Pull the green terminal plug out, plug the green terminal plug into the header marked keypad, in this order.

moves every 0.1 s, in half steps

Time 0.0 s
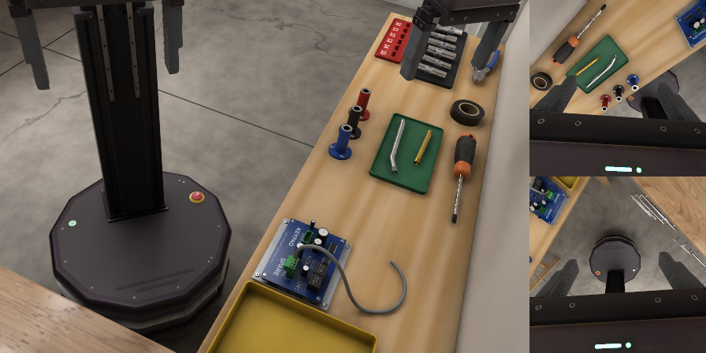C545 R470573352500600500407500464110e400492381 L571590395500600500407500464110e565504468

R496498502500500500460 L496498502
R502502502500498498460
R508508501498496498460
R518518498496492497500
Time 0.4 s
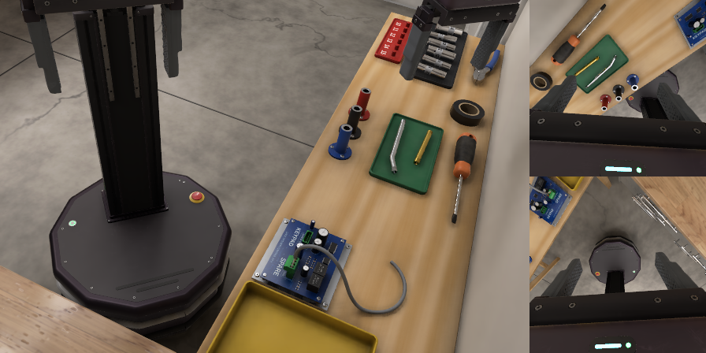C545 R472574352501600499408501462093e401493381 L571590395500600500407500464110e565504468

R530528496495486495460
R540536497493482495460 L498498500
R548542496491480493460
R554550495491478491465
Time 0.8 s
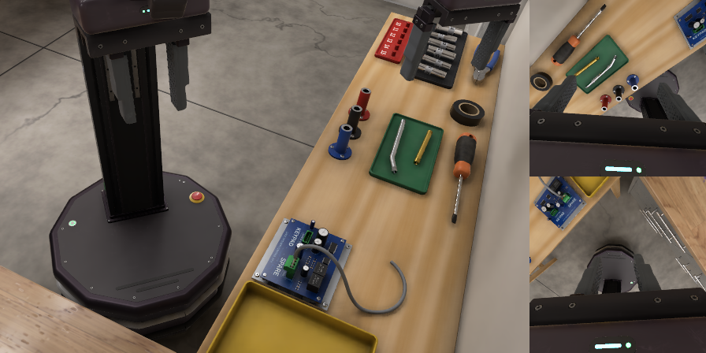C545 R482583350506600494414502449035e406497378 L571590395500600500407500464110e565504468

R558554495491476489500 L496498502
R560560494491474489500e541532491
R563564492489472489500e546534494
R563566492488470487500e543540492
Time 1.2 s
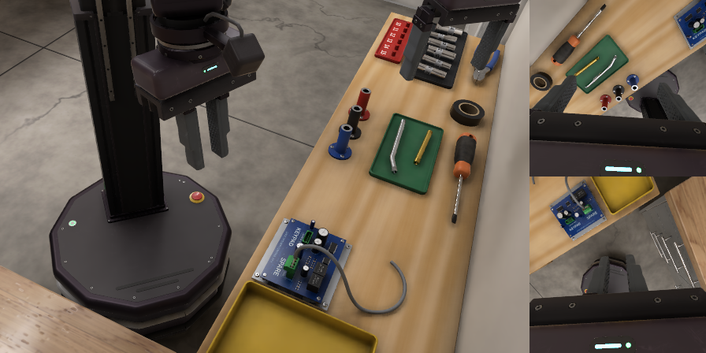C545 R497597349515598489427504432022e415504376 L571590395500600500407500464110e565504468

R562568494488470487500
R558568495488472487500
R554568495489472489500
R548564496489474489500
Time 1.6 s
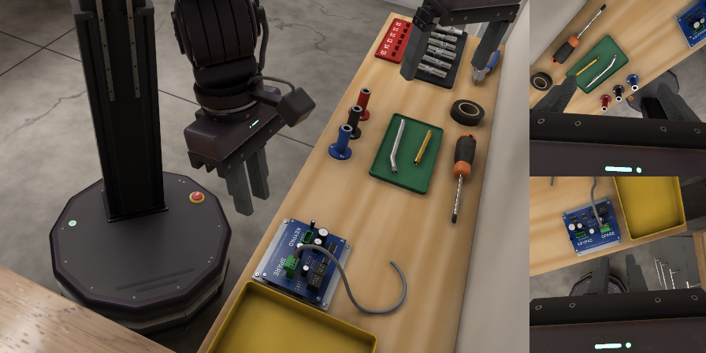C545 R510613347526596486444503417022e424514375 L571590395500600500407500464110e565504468

R542560497491476489500
R534554498491480491500
R526546499491482493500e520548497
R518536500493486495500
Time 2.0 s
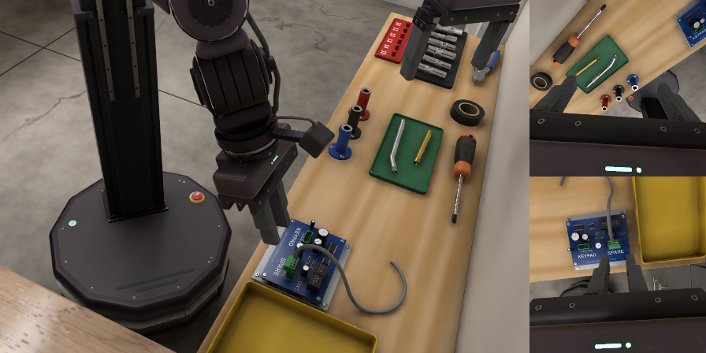C545 R518625347533593484457500410022e429524374 L571590395500600500407500464110e565504468

R510524499498492496500
R504512499498496496500
R500504500498498498500
hold
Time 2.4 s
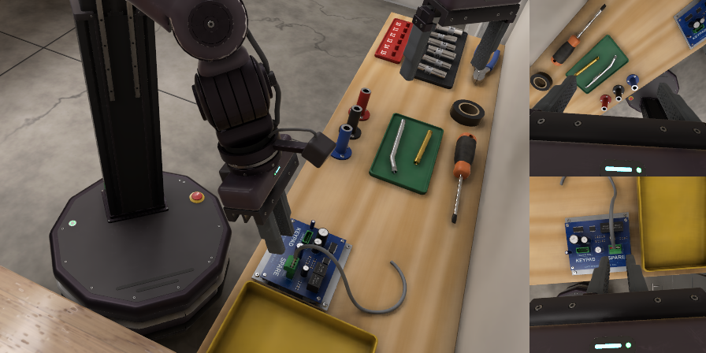C545 R519627346535592484460500409022e430527374 L571590395500600500407500464110e565504468

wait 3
R496496502
R494496503
R494496503
hold
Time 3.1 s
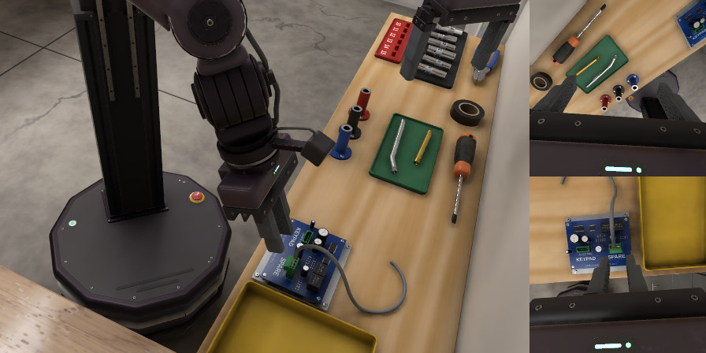C545 R519627346535592484460500408022e429527374 L571590395500600500407500464110e565504468

hold
hold
R498504502
R501512504
R502518504
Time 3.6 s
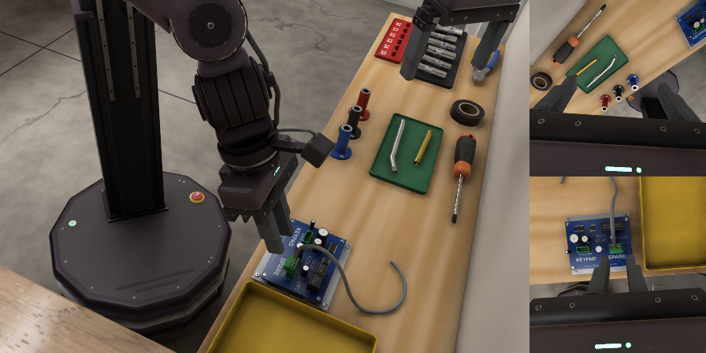C545 R519629347535592484460500409022e430528374 L571590395500600500407500464110e565504468

R502522502
R500522502
R500520502
R498516502e504528499
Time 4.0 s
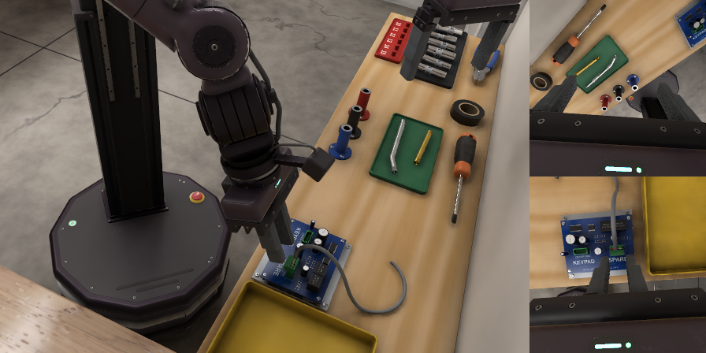C545 R520634347535592484460500408022e432532375 L571590395500600500407500464110e565504468

R496510502
R496504501
hold
hold
hold
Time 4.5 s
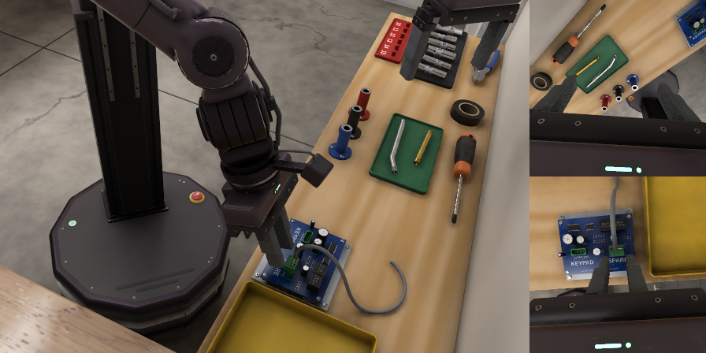C545 R520635347535592484460500408022e431534374 L571590395500600500407500464110e565504468

R498502502
R498506502
R500508500
R502508500
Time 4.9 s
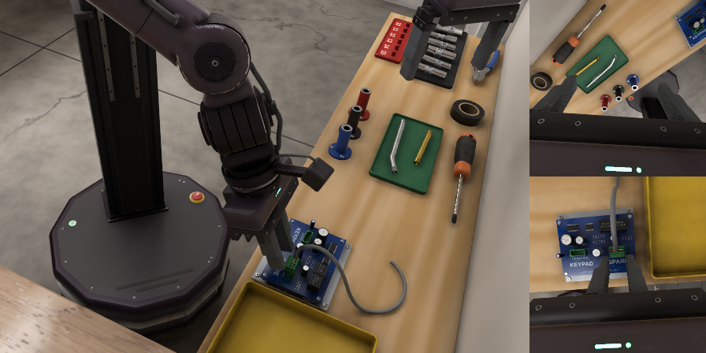C545 R521637346535592484460500409022e432535374 L571590395500600500407500464110e565504468

R502508500
R502506500
R504502498
R506500497
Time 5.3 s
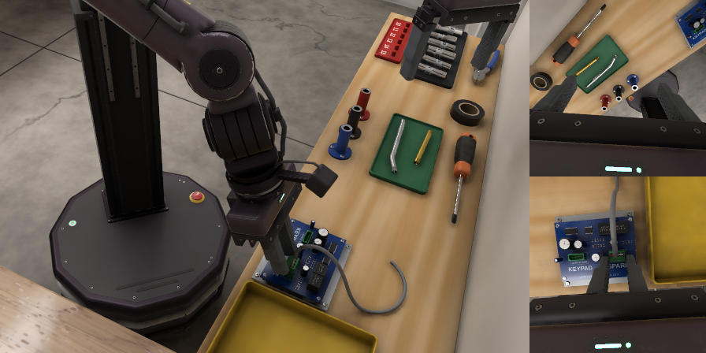C545 R522639346535592484460500408022e433537375 L571590395500600500407500464110e565504468

R506500497
R504498498e508520503
R504498499e504524503
Re505514505
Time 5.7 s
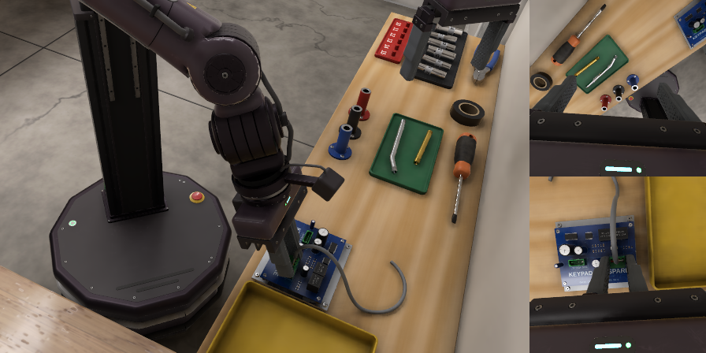C545 R524639345535592484460500408022e434540376 L571590395500600500407500464110e565504468

hold
hold
R496498502500500500487
hold
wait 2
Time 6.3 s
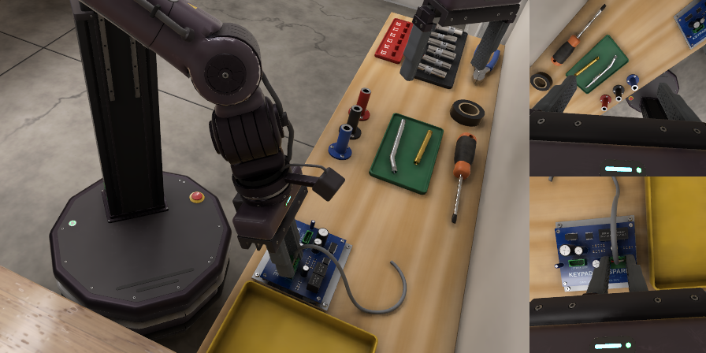C545 R524639345535592484460500408019e434540376 L571590395500600500407500464110e565504468

hold
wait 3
R498494502
R498488502
R498484502
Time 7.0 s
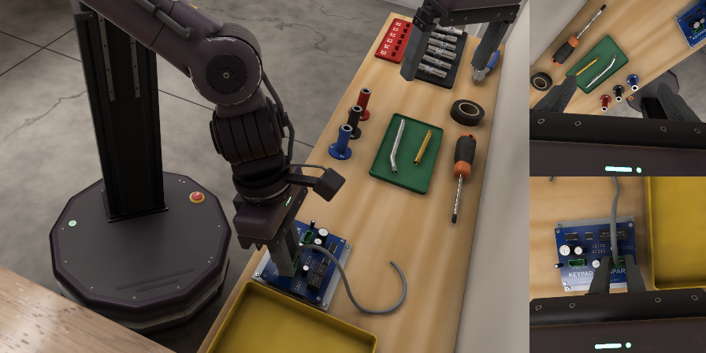C545 R524639345535592484460500408019e434540376 L571590395500600500407500464110e565504468

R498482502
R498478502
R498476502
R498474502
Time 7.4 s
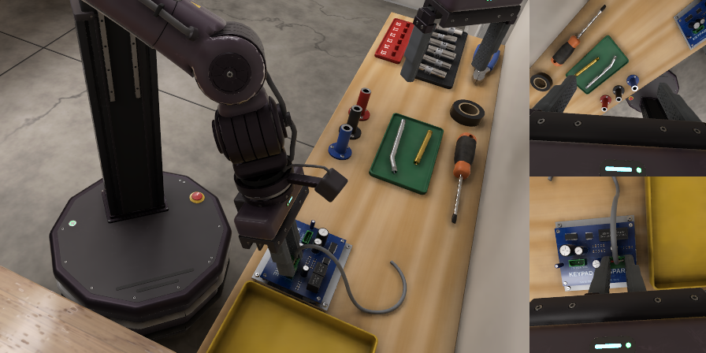C545 R524638345534593485460500408019e435540376 L571590394500600500407500464110e565504468

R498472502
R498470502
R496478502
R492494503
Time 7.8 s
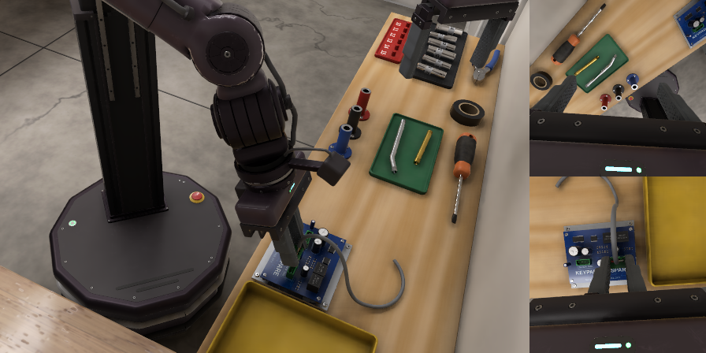C545 R524633346536592484460499408019e433537375 L571589395500600500407500464110e565504468

R494490499
R494490499
R494490503
hold
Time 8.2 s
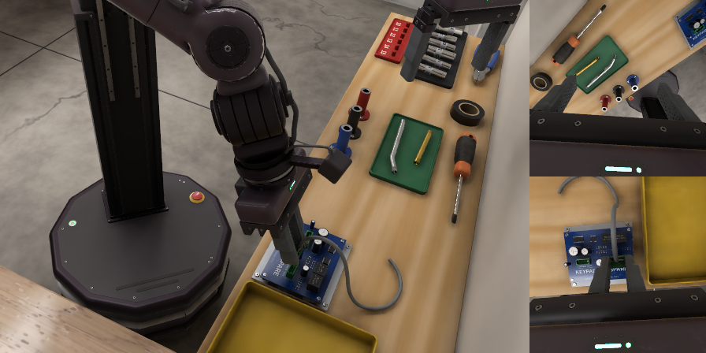C545 R524631345535592484460500408019e433536375 L571590395500600500407500464110e565504468

hold
hold
hold
R502498512
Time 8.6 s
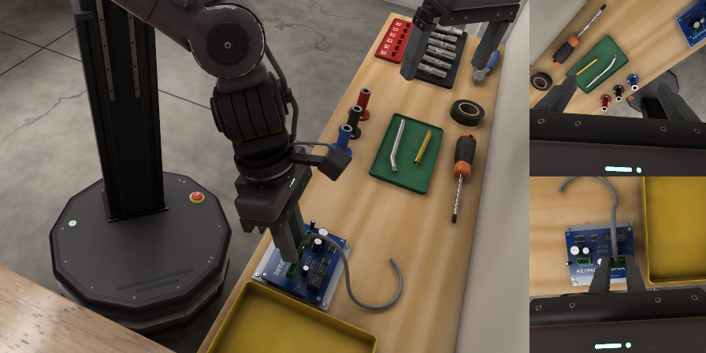C545 R524631345535592484460500408019e433536375 L571590395500600500407500464110e565504468

R507496525
R510496535
R513496539
R515498540e517500510
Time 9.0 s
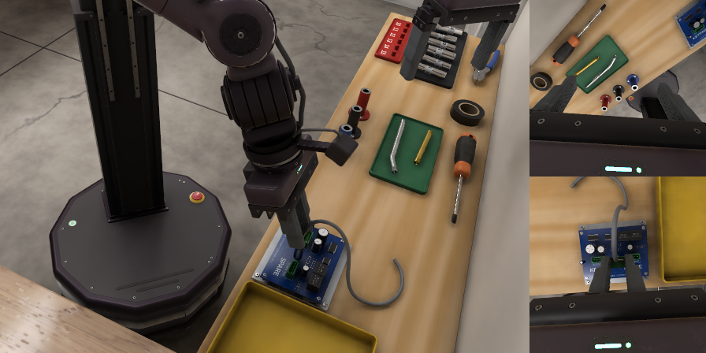C545 R527631352535592484460500408019e434535376 L571590395500600500407500464110e565504468

R513502539e518502512
R508512529e518508512
R504520520
R501516510
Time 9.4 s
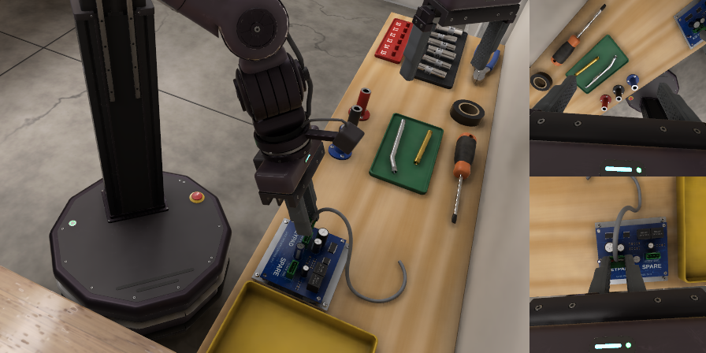C545 R530633358535592484460500408019e438536378 L571590395500600500407500464110e565505468

R496514502
hold
hold
R498498502
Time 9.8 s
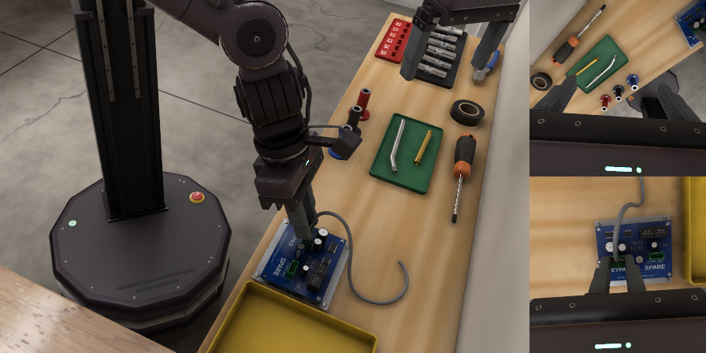C545 R530635358535592484460500408019e438538378 L571590395500600500407500464110e565505468

hold
hold
R496500501
R496504501
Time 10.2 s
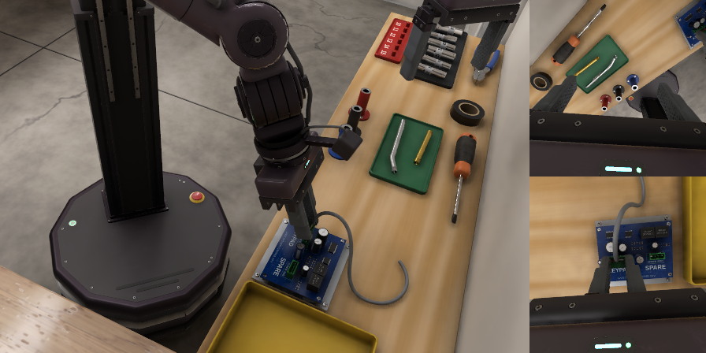C545 R530636358535592484460500408019e438538378 L571590395500600500407500464110e565505468

R496506501
R496508502
R496512501
R498516500
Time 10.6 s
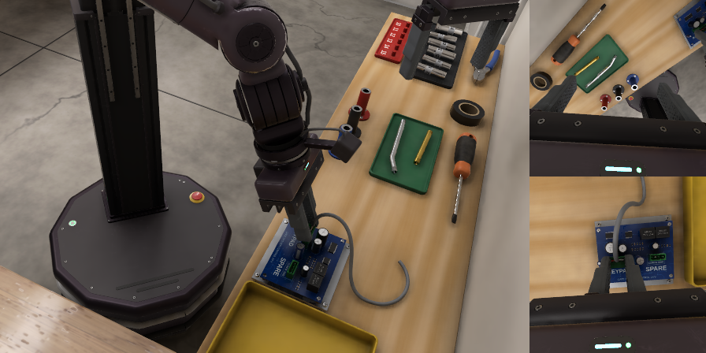C545 R530637358536592484460500408019e438539378 L571590395500600500407500464110e565505468

R498520500
R500526500
R500530498
R500532498
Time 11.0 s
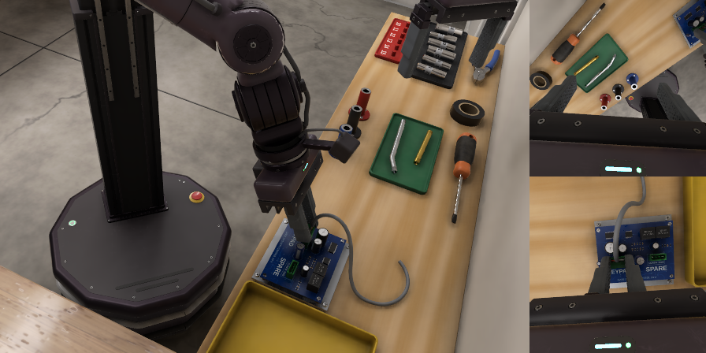C545 R530637358537592483460500408019e439540379 L570589396500600500407500464110e565505467

R500536498
hold
R500526498
R498514500
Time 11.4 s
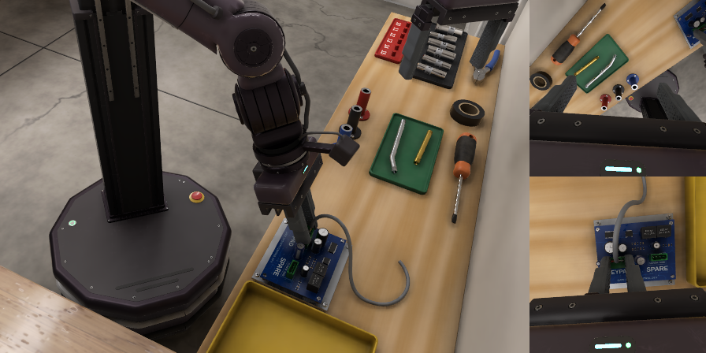C545 R530638358536592484460500409019e439541379 L571590395500600500407500464110e565505467

R498504500
R496498501
R496496501
hold
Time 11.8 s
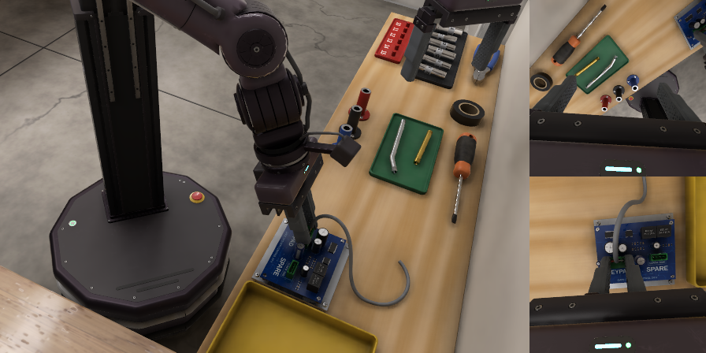C545 R530638358535592484460500409019e438540378 L571590395500600500407500464110e565505468

hold
hold
R496500501 L496498502
R496504501
R498510500
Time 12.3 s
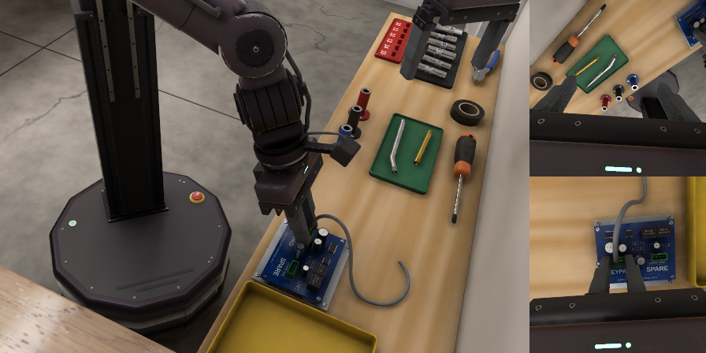C545 R530638358536592484460500409019e438540378 L571590395500600500407500464110e565505468

R498518500
R500524500
R500530500
R500532498 L501502496
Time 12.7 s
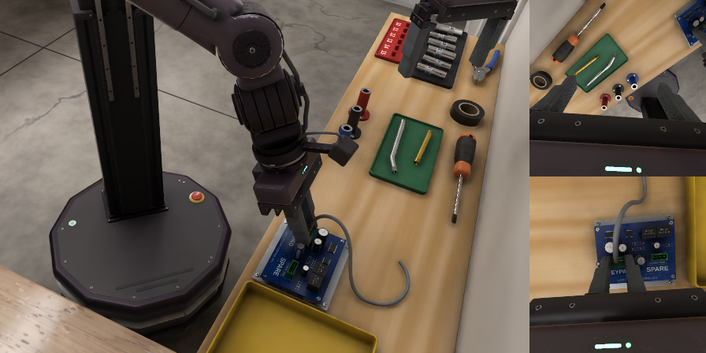C545 R530638358537592483460500409019e439541379 L570589396500600500407500464110e565505468

R500534498
R500536498
hold
hold
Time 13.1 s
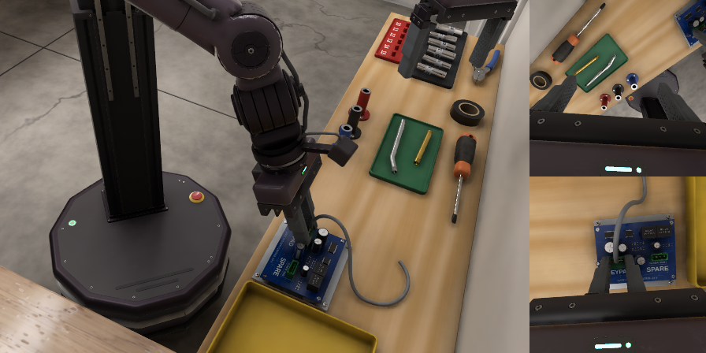C545 R530638358537592483460500409019e439542379 L570589395500600500407500464110e565505467

R498524500
R498512500
R496500501
R496492502
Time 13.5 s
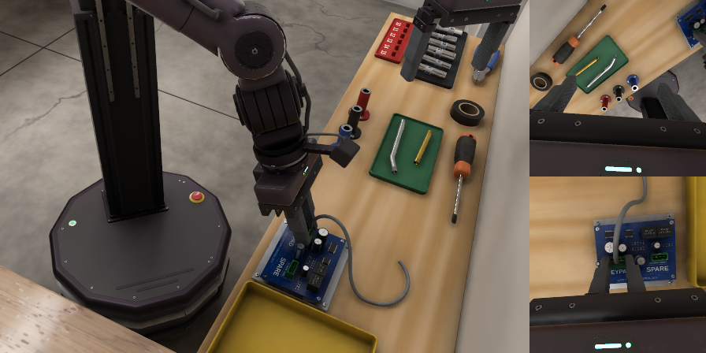C545 R530638358536592484460500408019e438541378 L571590395500600500407500464110e565505467

R496490502 L495496505
R496490502500500498500
hold
hold
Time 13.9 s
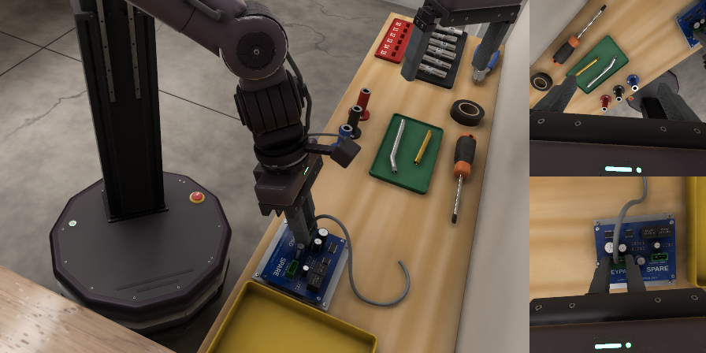C545 R530638358535592484460500409019e438541378 L571590395500600500407500464110e565505468

R496492502500500498510
R496496502500500498505
hold
R496494501500500500500
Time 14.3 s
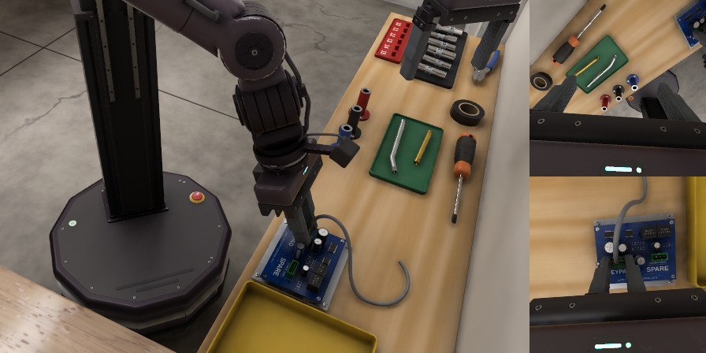C545 R530638358536592484460500409019e438541378 L571590395500600500407500464110e565505468

hold
R494494503
R494490503
R494482503
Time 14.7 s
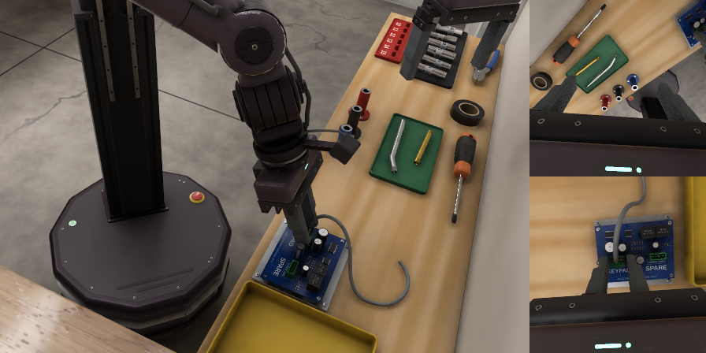C545 R530637358536592484460500409024e437540378 L571590395500600500407500464110e565505468

R491466505
R485450508
R473440511e474456487
R466438514
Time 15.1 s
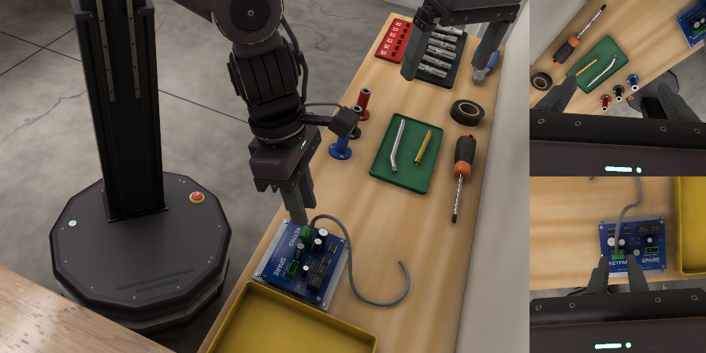C545 R527627360536592484460500409024e433533375 L571590395500600500407500464110e565504468

R468448514
R473466511
R485482508
hold
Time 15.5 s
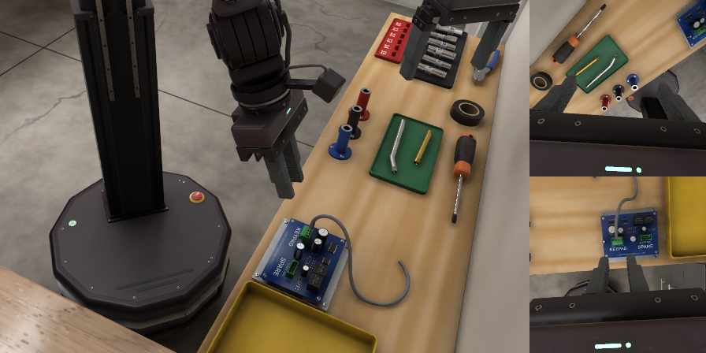C545 R522618362536592484460500409024e427527373 L571590395500600500407500464110e565504468

hold
hold
hold
hold
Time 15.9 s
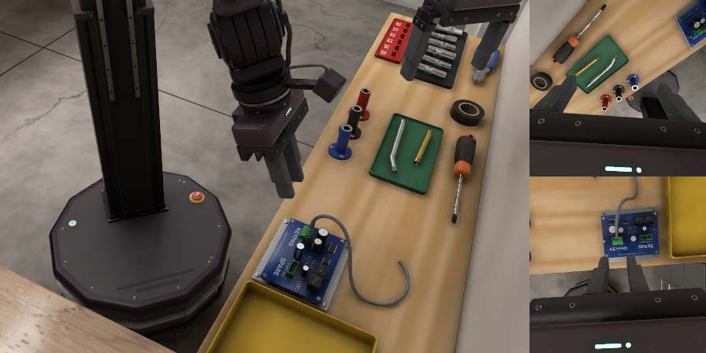C545 R522619362535592484460500409024e427527373 L571590395500600500407500464110e565504468

hold
hold
hold
hold
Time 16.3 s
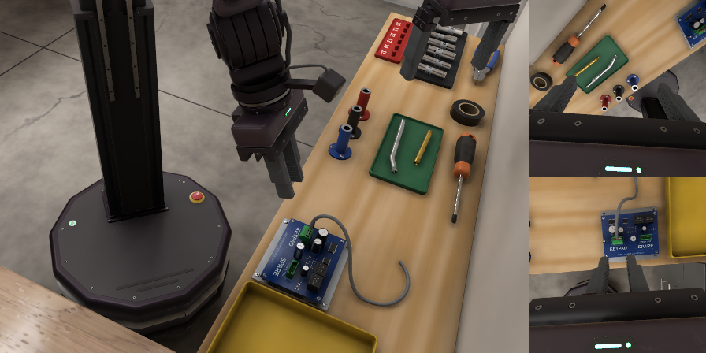C545 R522619362536592484460500409024e427527373 L571590395500600500407500464110e565504468

hold
hold
hold
hold
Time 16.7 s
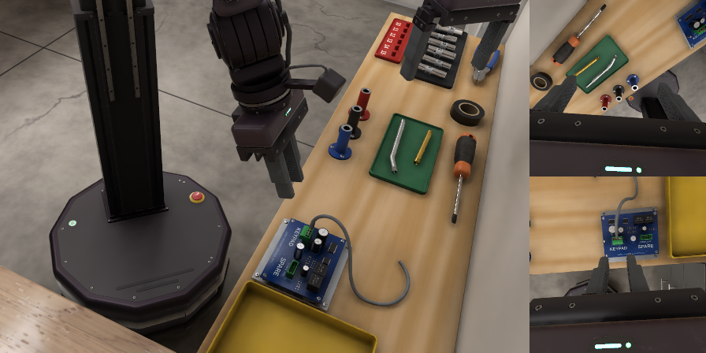C545 R522619362536592484460500409024e427527373 L571590395500600500407500464110e565504468

done
